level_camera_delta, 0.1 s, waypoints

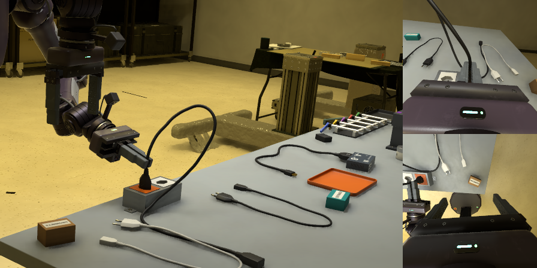R -212 267 1130, 0 100 0, -44 0 -90, 110. L -90 414 1335, 79 27 -56, -58 0 -82, 6. Camera 1318, 2 25 97, 100 -9 0

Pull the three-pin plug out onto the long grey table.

R500500500500500500500 L500497500500501500530
